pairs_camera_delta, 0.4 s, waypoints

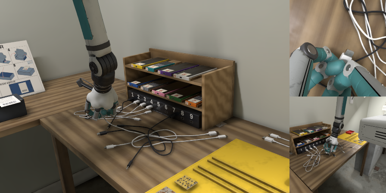R -158 78 1050, -12 72 69, 99 2 15, 13, tips 0 -10 133, -21 7 91, 12 17 132, 13 1 116, 10 -10 115. Base. Camera 459, -7 -94 -34

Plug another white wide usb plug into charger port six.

position x=+4 y=+0 z=+4 rotation rx=+0.7 ry=+5.7 rz=+5.0 grip=-13 thumb thumb_x=+0 thumb_y=+5 thumb_z=-5 index index_x=+1 index_y=+0 index_z=+2 middle middle_x=-4 middle_y=-5 middle_z=-4 ring ring_x=-1 ring_y=-6 ring_z=-5 little little_x=+2 little_y=+5 little_z=-5 | base forward=+0 left=+0 turn_left=+0.0
